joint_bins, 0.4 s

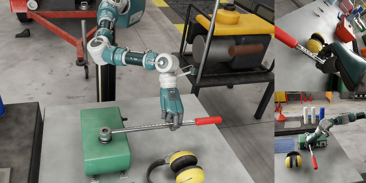R joints 59 60 -42 68 41 -76 44, 624 -543 1027, -2 -2 -100, 71 -70 0, 11, tips 16 40 124, 23 66 125, 7 66 125, -10 43 56, -22 42 51. Torso joints 749. Camera 840 -1214 1660, -39 71 -59, 85 53 7

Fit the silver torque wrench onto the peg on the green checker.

129 126 128 124 128 129 126 29 125 101 141 130 142 133 129 141 134 128 128 128 128 128 128 128
